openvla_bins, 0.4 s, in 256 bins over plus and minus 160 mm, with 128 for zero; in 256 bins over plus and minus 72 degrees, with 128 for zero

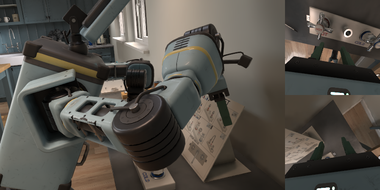R 220 55 672, 36 89 27, -15 34 -93, 56. L -25 139 1009, -1 97 26, 26 25 -93, 53. Base. Camera 570, -7 -95 -29

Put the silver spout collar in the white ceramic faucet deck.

128 128 128 128 128 128 130 119 104 211 129 129 123 186 128 128 128
